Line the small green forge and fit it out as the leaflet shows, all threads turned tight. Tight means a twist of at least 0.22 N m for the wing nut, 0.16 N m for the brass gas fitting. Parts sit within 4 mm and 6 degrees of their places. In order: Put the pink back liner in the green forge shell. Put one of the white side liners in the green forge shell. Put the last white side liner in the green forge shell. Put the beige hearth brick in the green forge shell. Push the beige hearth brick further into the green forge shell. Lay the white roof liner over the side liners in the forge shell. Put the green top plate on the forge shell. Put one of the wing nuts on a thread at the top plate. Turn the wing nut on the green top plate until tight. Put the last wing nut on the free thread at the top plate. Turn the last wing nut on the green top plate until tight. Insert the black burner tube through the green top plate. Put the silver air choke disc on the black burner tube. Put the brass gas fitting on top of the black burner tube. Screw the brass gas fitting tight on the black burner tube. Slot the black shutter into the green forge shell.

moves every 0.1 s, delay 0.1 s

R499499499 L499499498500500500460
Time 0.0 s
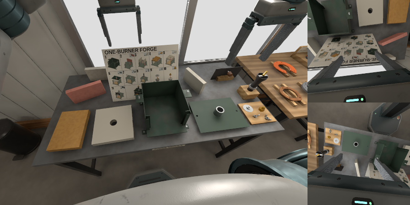C554 R584567343500600500402500481128e641492279 L468574390500600500402500481128e417520322

L489505496500505500460
L474515493500513500460
L457526489500522500460
L443534485500529500460
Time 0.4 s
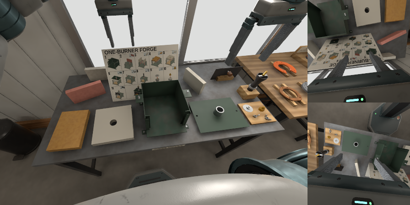C554 R584567343500600499402500481128e640492280 L461578388500600500400500493054e409522321

L436539483500534500484e441525483
L433541482500535500500e441526479
R500499498 L433542482500536500500e445526477
L433542482500536500500e448528475
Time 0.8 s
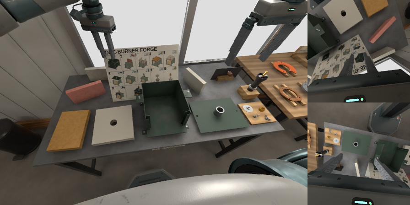C554 R584567343500600499402500481128e641492280 L440592383500600500406500533038e389531314

L433542483500536500500e452529474
L433542482500536500500e454528471
L434541483500535500500e459525471
L437539483500534500500
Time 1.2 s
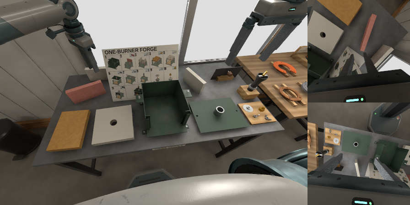C554 R585567343500600499402500481128e641492279 L417607377500600500427500569038e373540304

L444534485500530500500
L454529487500525501500
L468520491500517501500
L483510495
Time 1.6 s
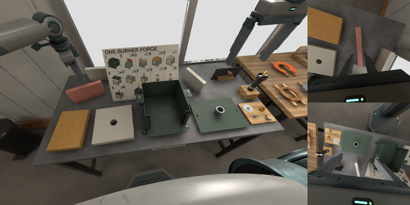C554 R585567343500600499402500481128e641492280 L401617373500600500452500588038e364546296

hold
L498500499500501500500
hold
hold
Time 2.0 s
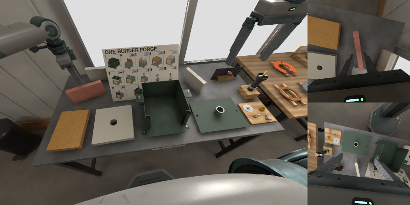C554 R585567343500600499402500481128e641492280 L399618373500600500455500589038e363547296

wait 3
L500498498
hold
L500498498
hold
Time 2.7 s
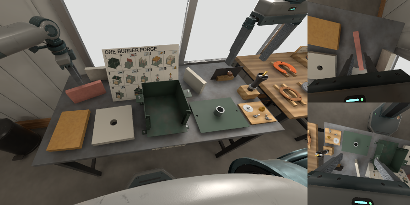C554 R585567343500600499402500481128e641492280 L399618373500600500455500589038e363547295

hold
L500511499
L501522500
L501530500
L501529500
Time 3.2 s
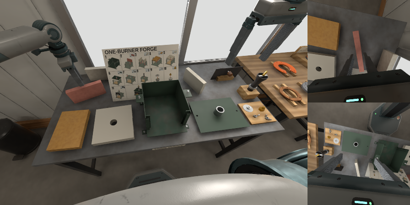C554 R585567343500600499402500481128e641492280 L399624373500600500455500589038e363550296

L500527499
L500524499e503510503
L500517499
L500508499
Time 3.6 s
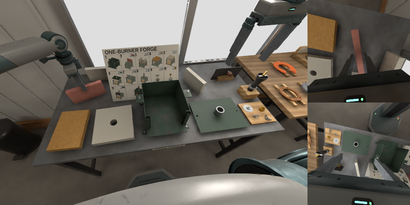C554 R585568343500600499402500481128e641492280 L399633373500600500455500589038e364554296

hold
hold
hold
L500499499500500500462
hold
